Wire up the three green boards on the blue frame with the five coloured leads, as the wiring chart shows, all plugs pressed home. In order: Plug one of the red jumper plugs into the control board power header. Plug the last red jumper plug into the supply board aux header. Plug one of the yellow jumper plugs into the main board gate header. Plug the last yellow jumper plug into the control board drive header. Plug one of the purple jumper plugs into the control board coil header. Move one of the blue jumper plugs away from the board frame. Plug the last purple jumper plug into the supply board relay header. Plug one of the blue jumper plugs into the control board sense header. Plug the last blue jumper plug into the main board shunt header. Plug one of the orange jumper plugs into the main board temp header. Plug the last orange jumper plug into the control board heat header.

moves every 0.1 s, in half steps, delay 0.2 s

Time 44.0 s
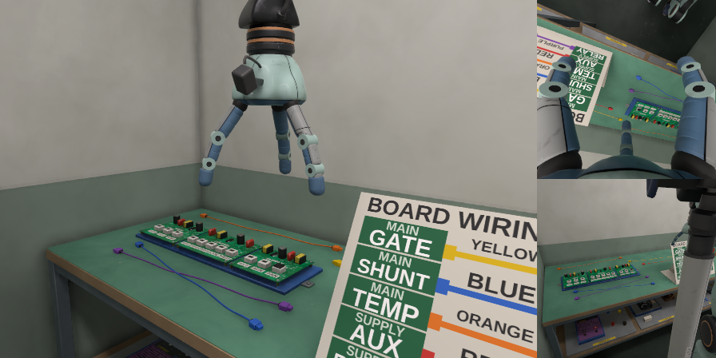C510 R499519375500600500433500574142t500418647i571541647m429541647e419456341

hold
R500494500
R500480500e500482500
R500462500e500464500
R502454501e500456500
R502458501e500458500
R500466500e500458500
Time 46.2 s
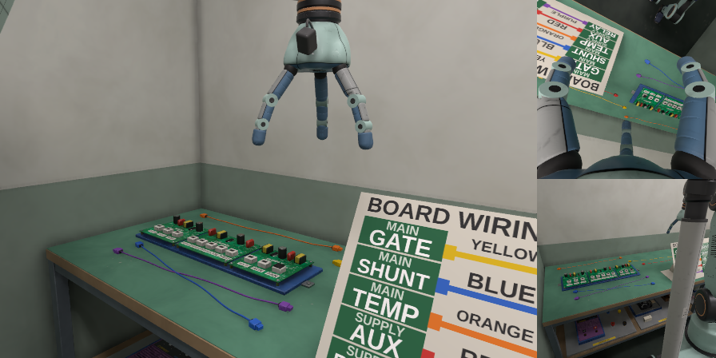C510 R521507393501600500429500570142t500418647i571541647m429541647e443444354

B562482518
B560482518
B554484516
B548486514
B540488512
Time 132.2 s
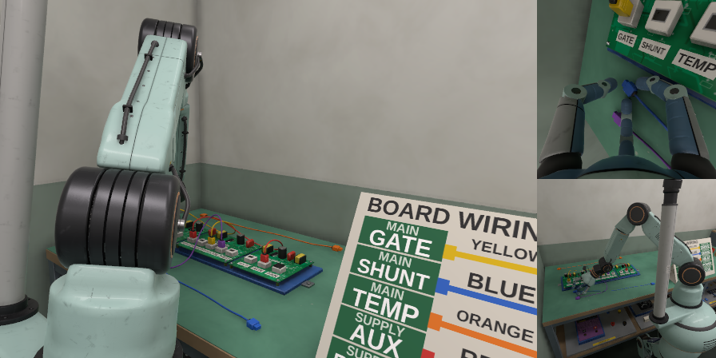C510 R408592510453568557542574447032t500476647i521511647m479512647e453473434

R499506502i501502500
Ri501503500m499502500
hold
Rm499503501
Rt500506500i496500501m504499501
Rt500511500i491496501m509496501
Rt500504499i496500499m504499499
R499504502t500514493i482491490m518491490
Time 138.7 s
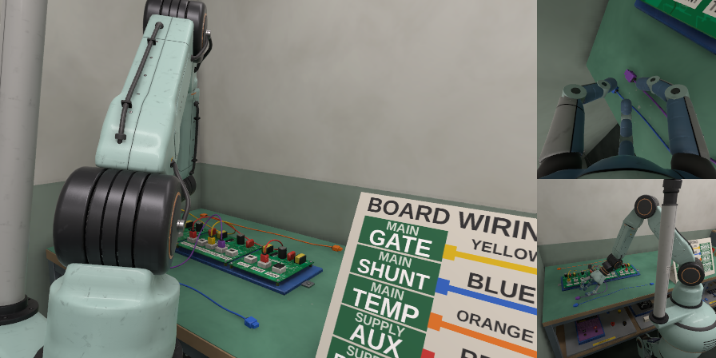C510 R407583491438564545552577462033t500476647i521512646m479512646e458465427

hold
R487510510
R476518519
R472526521502500501500
R474528521
R481526516
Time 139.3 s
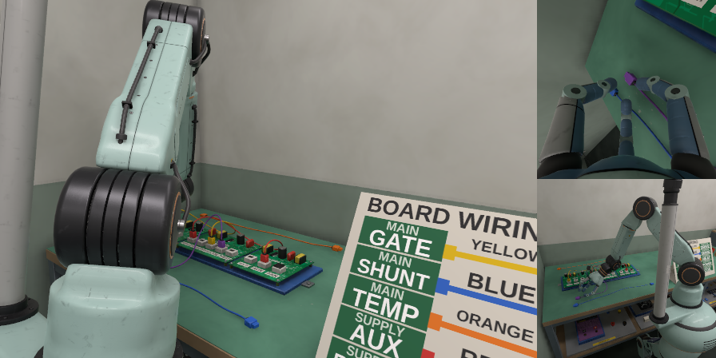C510 R405586493438564545552577462033t500476647i521512646m479512646e457468429

R488522509
R494516505
R496508502
hold
R498504499499500502500
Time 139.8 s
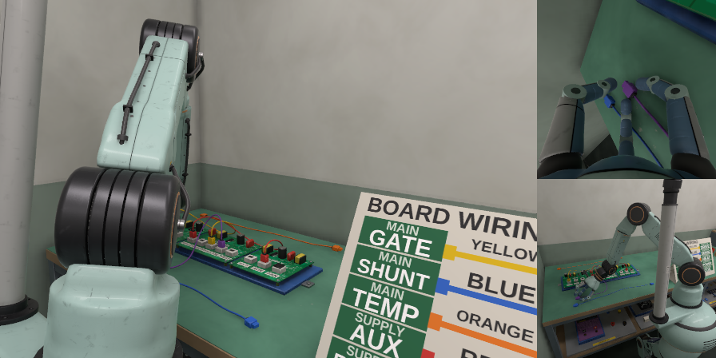C510 R400592497438563546551577463032t500476647i521511646m479511646e454474434

Ri500502501m500502501
R499504502
Rt500506500i495500501m505499501
Ri496499500m504499500
Rt500510497i488495495m512494495
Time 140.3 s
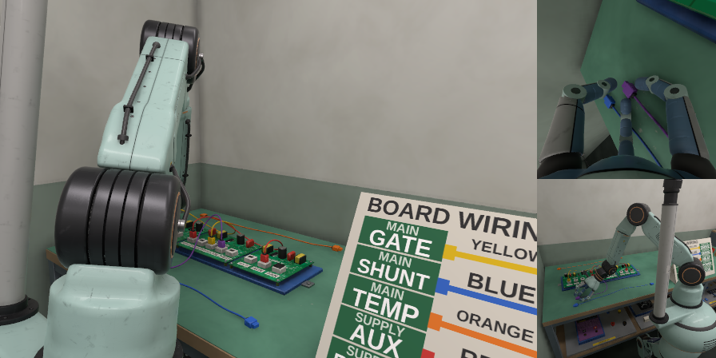C510 R400592497437563546551578462030t500477647i520510647m480510647e454474434

Rt500520489i474486483m526486483
Rt500529481i464480471m536480470
Rt500524483i464483470m536483469
R501498498t500516489
R501494498t500514490
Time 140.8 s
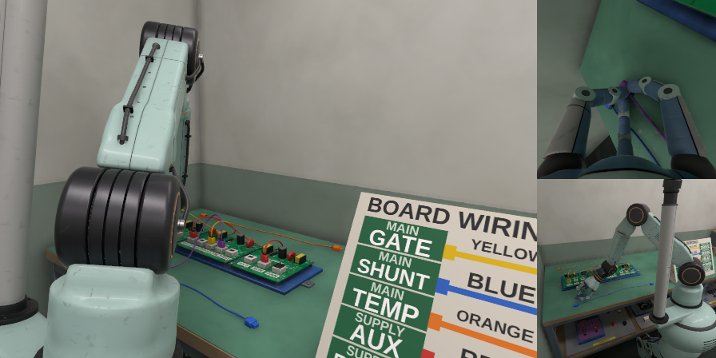C510 R400592497437563546551578462006t500495639i514502643m486502643e454475434

R500486500t500514491i464486470m536486470
R500478500
R500474500t500513491i464487470
R500470500
R499470502
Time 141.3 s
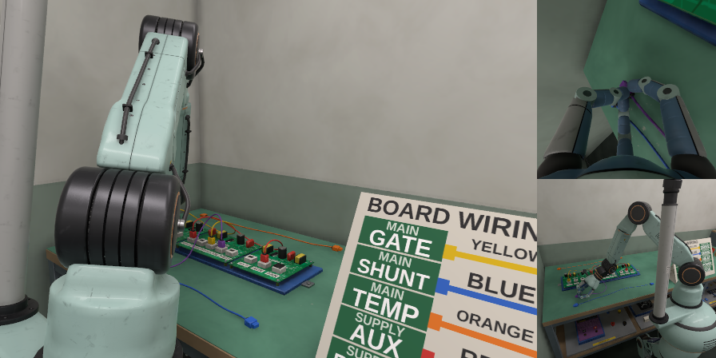C510 R400589497437563546551578462005t500496639i514502643m486502643e454472433

R500480500
hold
Rt500513491i463487469m537487469
hold
R502498501501500498500t500511493i465489472m535489472
R504484501502496494500t500508495i467491476m533490476
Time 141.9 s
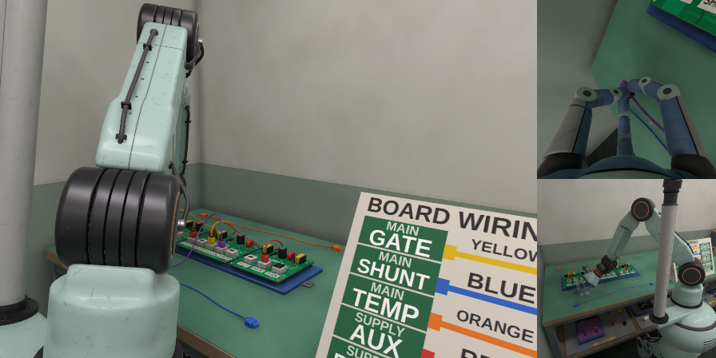C510 R400584497437563546551578462005t500496639i514502643m486502643e454468429

R508470496501492488500t500506497i469492479m531492479
R521464488502486481500t500504498i470493480m529493481
R536464482504480475500i471494481m529493481
R550466477503476470500t500503499i472494482m528493482
R556472475502474467500t500502500i472495483m528494483
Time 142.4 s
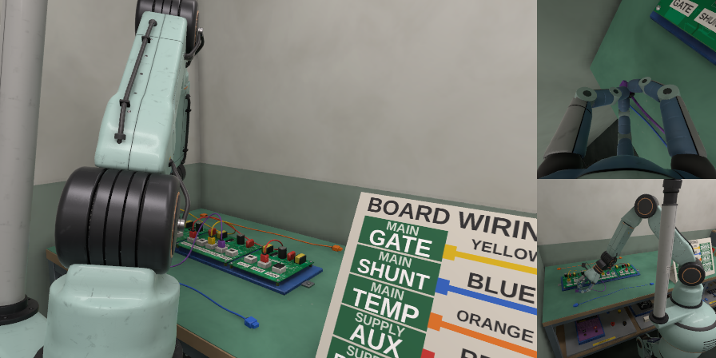C510 R402579496440568543559573467005t500496640i514503644m486503644e456463425

R560476473504474465500m527494483
R560480473504474465500t500502499m528494482
R562482471503474462500t500501499
R564484471503474462500
R569484472503472462500t500501500m528494483
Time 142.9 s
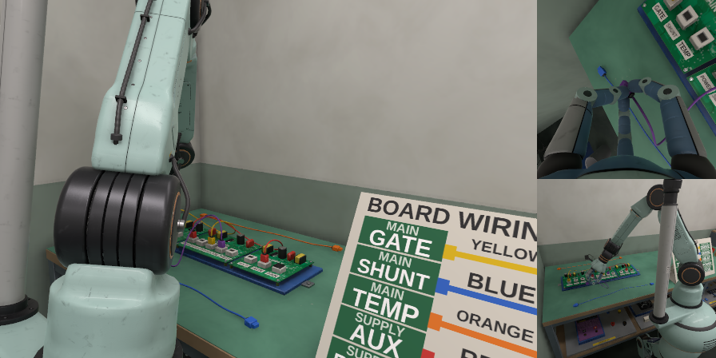C510 R418571489454582534584552487006t500495640i514503644m486503644e460454413

R574486471503470460500
R582488471504468455500t500500501
R586488472505468454500i472495482m528494482
R590492477503466452500
R591496478504466451500
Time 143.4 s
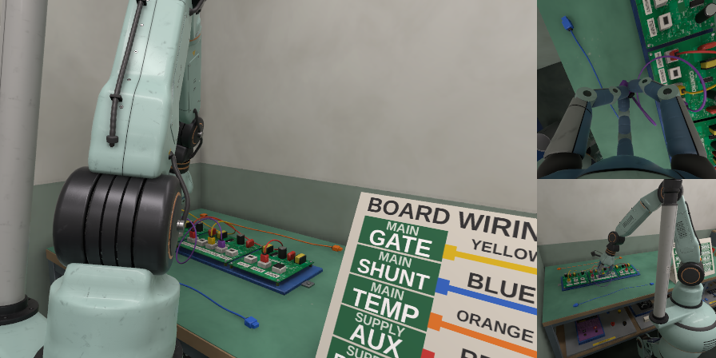C510 R438567481478593529597518513006t500495641i514503644m486503644e463448402

R593498482504466451500m529495482
R592500484504466451500t500499500
R588502486505468454500
R582504487504470458500m528495482
R573508490503474462500t500499501i472496482
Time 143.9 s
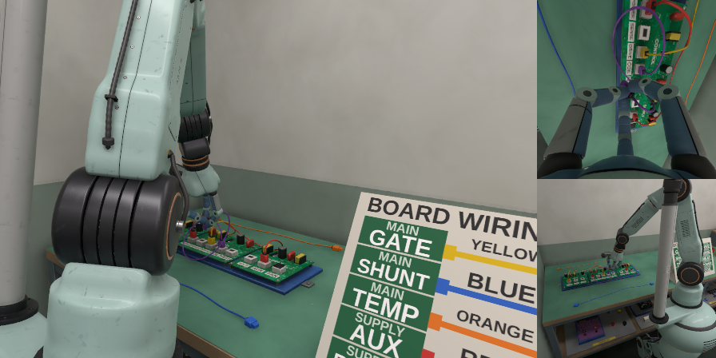C510 R464566476510594532587476543006t500495641i514503644m486503644e465445396

R564512491504476465500
R554520491504478468500
R546526492503482472500
R529534494502488481500t500499501
R515538496501492488500
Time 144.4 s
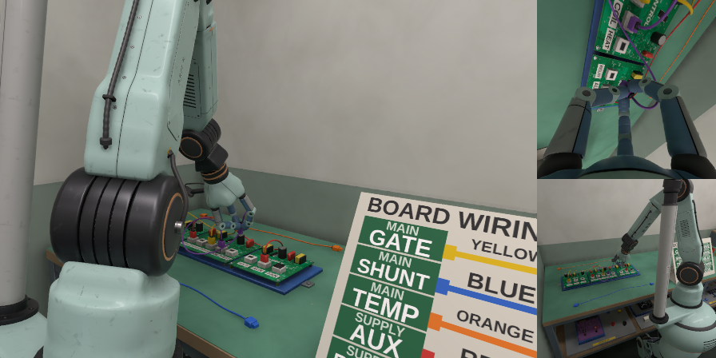C510 R483568473532585541561448560007t500494641i514503644m486503644e467445396

R506536499500496493500t500498501
R501530498m528496482
R500522500
R500514500t500499501m528496483
R500508500
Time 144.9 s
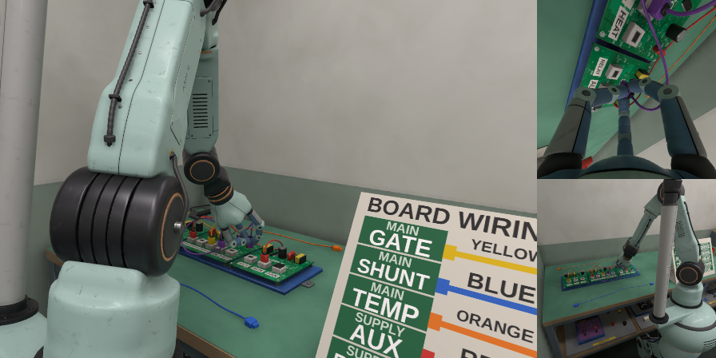C510 R488577473537582544551442563007t500493641i514503644m486503644e468450405

hold
R501502498
hold
hold
hold
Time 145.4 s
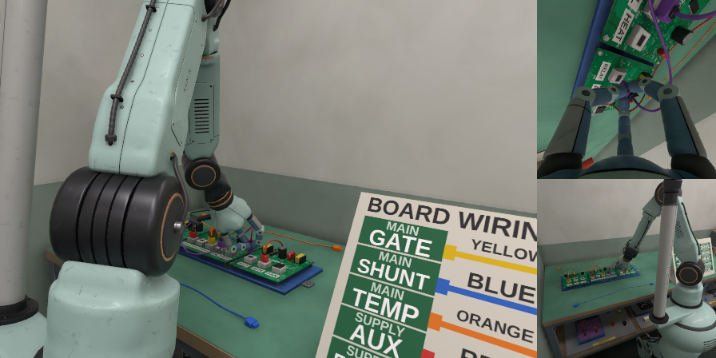C510 R488580473537582544551442563008t500493642i514503644m486503644e468451407

R500506500502498497500
R500510500506498495500
R500510500
R500510500
R500510500t500499501
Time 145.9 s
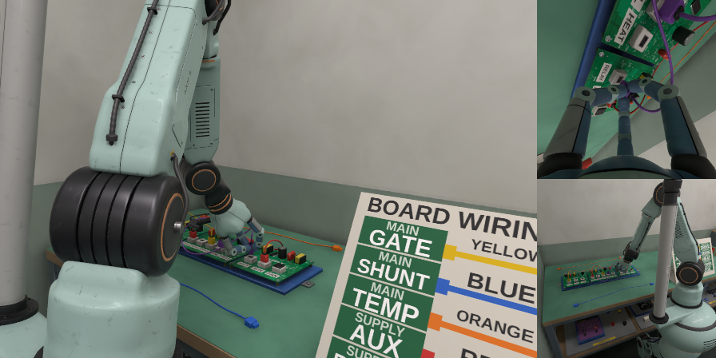C510 R488581473539579547549439562008t500493642i514503644m486503644e468452408

R500508500
R500506500
R500506500
R502508501
R502510501
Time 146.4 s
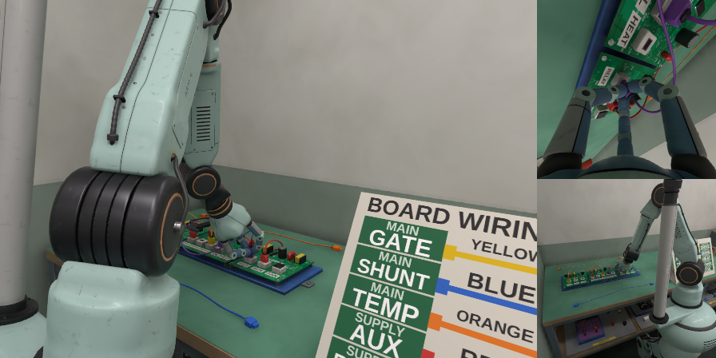C510 R488583473539579547549439562008t500492642i514503644m486503644e468453411

R502512501
R502516501
R502518501i472496483m528496483
R502518501m528496483
hold
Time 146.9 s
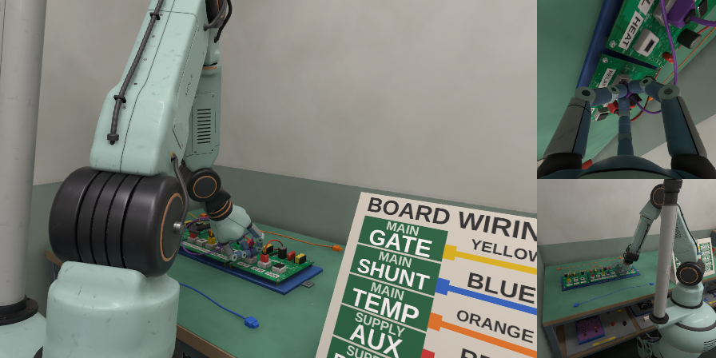C510 R488584473539579547549439562008t500492642i514504643m486504644e468454412

R502510501
hold
hold
R502506501i486496493m514496493
R502502501i499500500m501500500
R502500501t500498500i502501500m498501500
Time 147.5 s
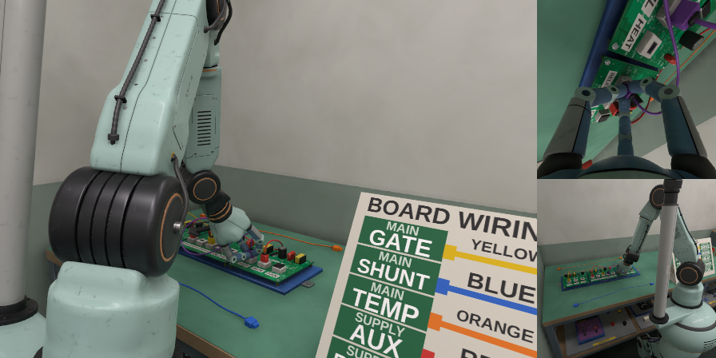C510 R488585473539579547549439562008t500492642i514504643m486504643e468454413

R502498501t500496500i503503500m497502500
R502494501t500490502i505505501m495505501
R500490500t500489503i506508502m494508502
R500484500t500490503i504506502m497506502
R500476500t500493503i501503502
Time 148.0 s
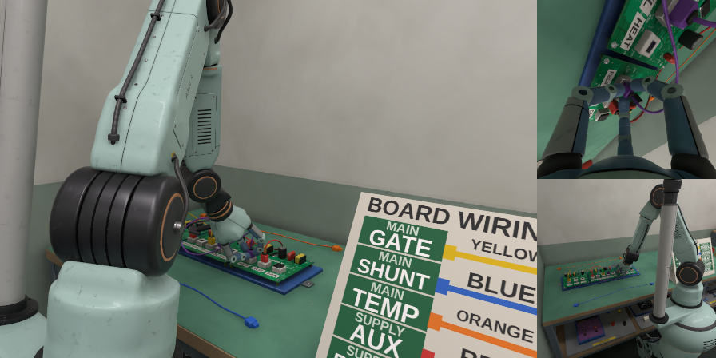C510 R488584473539579547549439562017t500487643i518506644m483506644e468454412

R500464500t500496501i500501501
R498452499m500500501
R491438496t500499500
R483432492499502502500
R475442494497508510500
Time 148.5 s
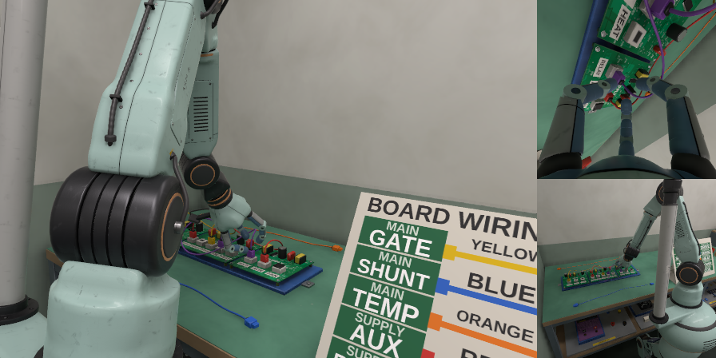C510 R488574473539579547549439562032t500476646i521512646m479512646e467447400

R467458498497514520500
R456468502495518526500
R446476502496520529500m500501500
R435486504494524535500
R424494505493528540500
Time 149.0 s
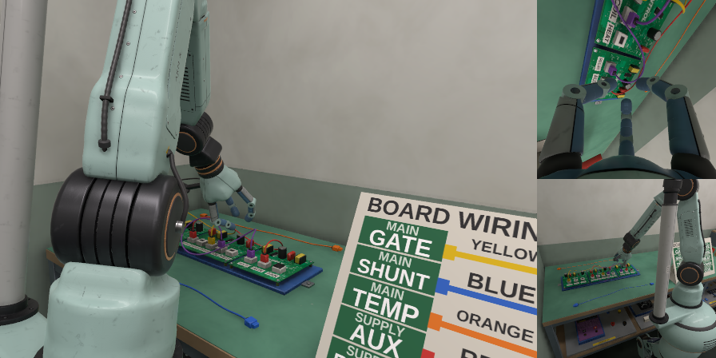C510 R480562471532585542562447558032t500476646i521512646m479512647e466442389

R414502508492530544500
R411506508492532547500
R407508510491532548500
R407510510493532550500
R408510513493534550500
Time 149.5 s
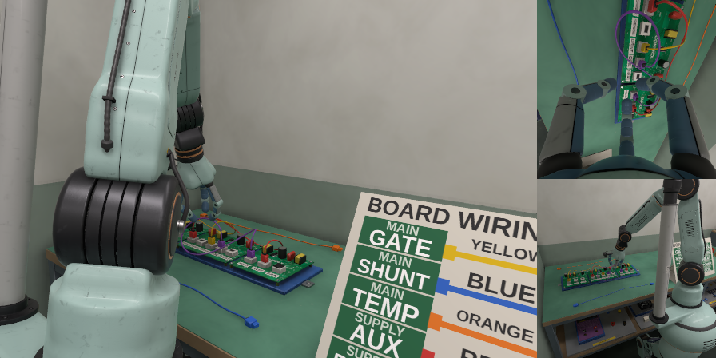C510 R458560472508595531589479540032t500476646i521512646m479513647e464443390

R409510514491534548500
R412512514491532548500
R415512514492530547500
R418510513494530545500
R423510512493528542500
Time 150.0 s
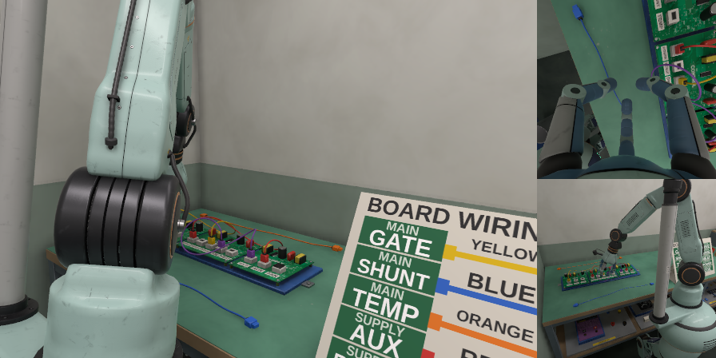C510 R432563476475593527597523511032t500476646i521512646m479513647e462445397

R430512513494526538500
R436516512494524535500
R440520510495522534500
R446526509496522532500
R450536510495522534500
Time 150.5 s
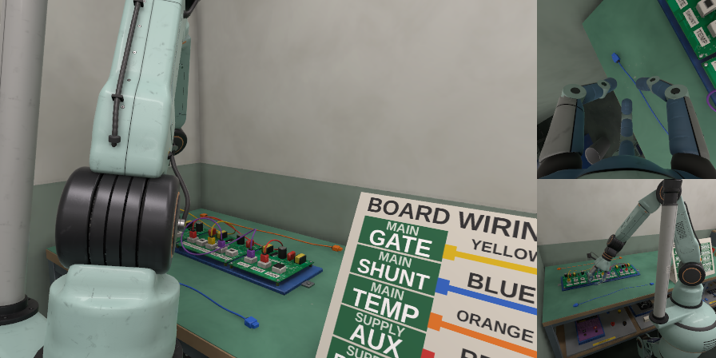C510 R409566480448579532580558484032t500476646i521512646m479513647e459450408

R454544511495522534500
R467550510497518528500
R481554506497514520500
R492546501
R497534500
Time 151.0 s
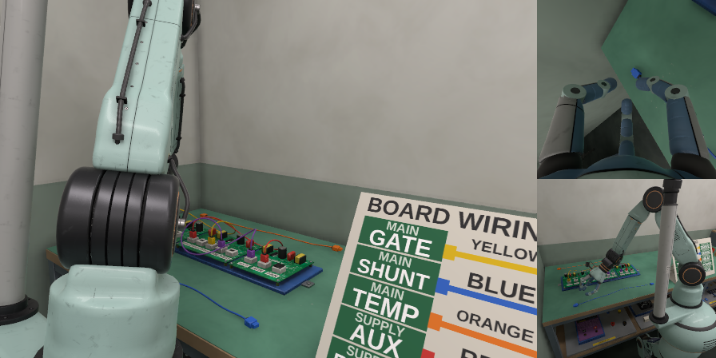C510 R397574483436566539559575470032t500476646i521512646m479513647e455458419

R500522500
R501514498
R501510498
hold
hold
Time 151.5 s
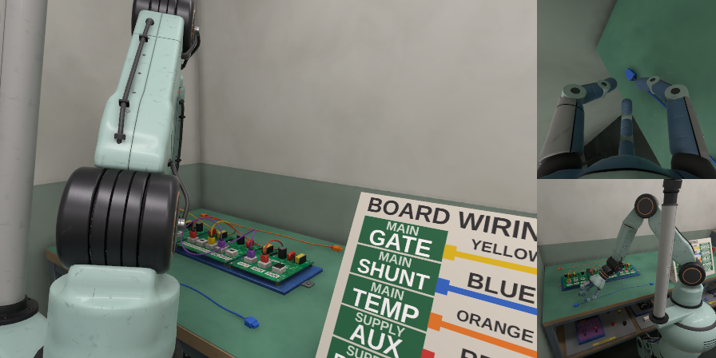C510 R396583483434563541554578467032t500476646i521512646m479513647e454464426

hold
R492506504
R484512511
R472524521
R464532525
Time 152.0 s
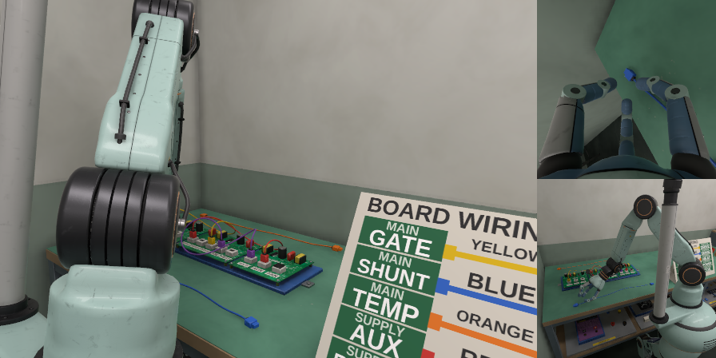C510 R395584484434563541554578467032t500476646i521512646m479513647e453465426

R467532520
R480524513
R491516506
R495512504
R498508503
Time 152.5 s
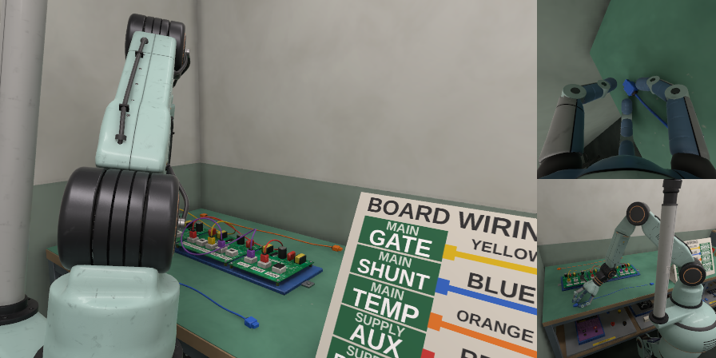C510 R388591489434563540554577467032t500476646i521512646m479513647e448472432

R499508502m499501500
hold
Ri501502501m499503501
R497506500499498502500i501503501
Ri501504502
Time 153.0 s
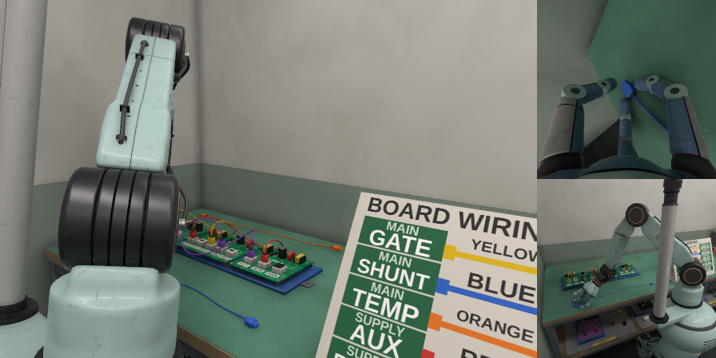C510 R388592489434563541554578467031t500476646i520510646m479510646e447474433

R497506500500500500500i501504502m499504502
hold
R497506500i502505502m499505501
Rt500506500i496500501m505500501
Ri497500500m503500500
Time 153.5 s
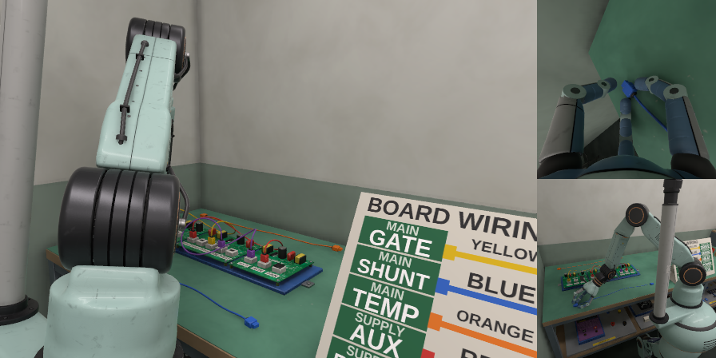C510 R388592489433563540554578468031t500476646i520510646m480510646e447474433

Rt500509497i488494495m513494495
Rt500520490i473486484m527486484
Rt500528482i464481471m536481471
Rt500524484i464483470m536483470
Rt500515489i464486470m536486470
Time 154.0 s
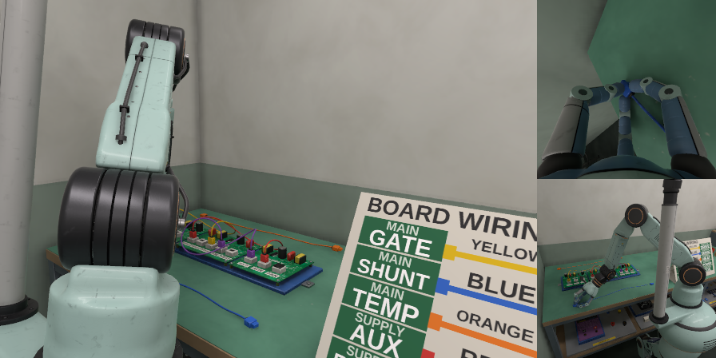C510 R387593489433563540554578468008t500493641i514502644m486502644e447474434

Rt500513491
R500498500
R500492500
R500486500
R500480500
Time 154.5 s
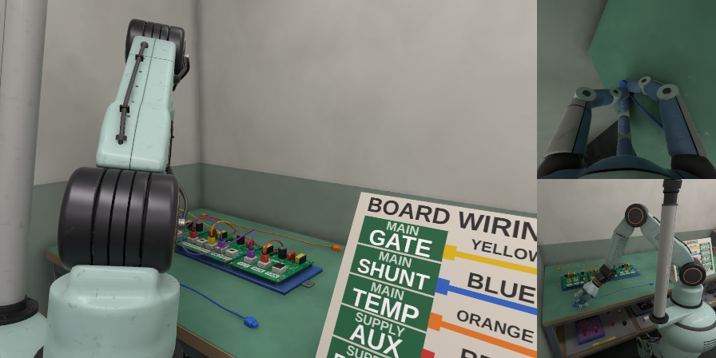C510 R387592489433563540554578468005t500496639i514502643m487502643e447474434

R500474500i463487469m536487469
R500470500
R500470500
R500480500t500512492m537487469
R500494500
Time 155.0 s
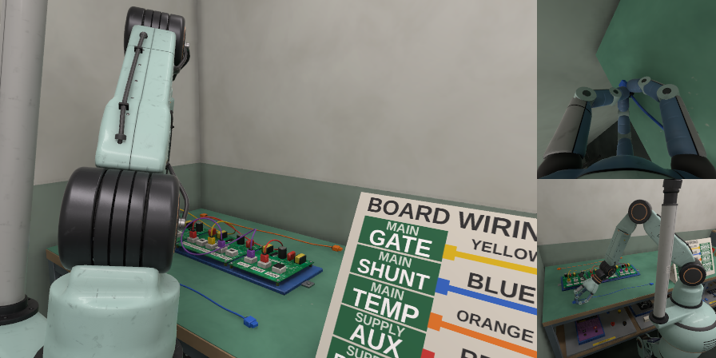C510 R387586489433563540554578468005t500496639i514502643m487502643e448470430

hold
hold
R503486502501496496500t500510494i465489472m535489472
R505472504501492488500t500507496i467491476m533491476
R512464504503486482500t500505497i469493478m531492478
R519466504504484478500t500504498i470494480m530493480
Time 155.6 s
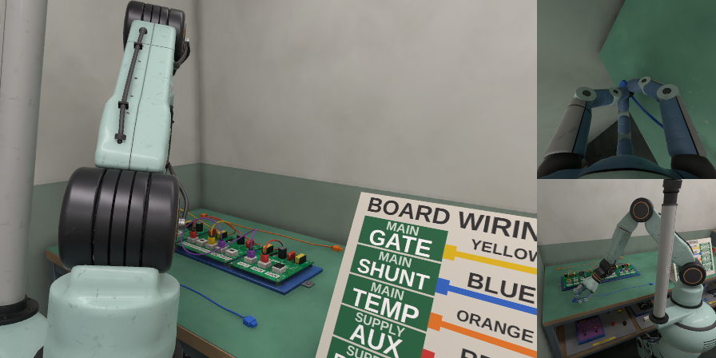C510 R388583489434564539555577468005t500496639i514502643m487502643e449467428

R527470508505482474500t500503499i471494481m529494481
R530474510505482474500t500502499i472494482m528494482
R533478512505482474500t500502500i472495483m528495483
R533482512504482475500t500501500m527495483
R536482512504482475500i473495483
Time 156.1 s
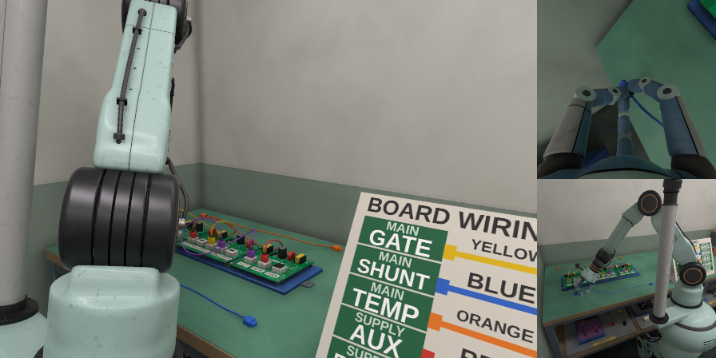C510 R394575491443575533574565481006t500495640i514502644m486502644e451460421

R539482512503480472500i472495483
R543482512506478469500m528495482
R548484513506478465500t500501500
R555484516507474460500t500500501m527495483
R561482518507470458500
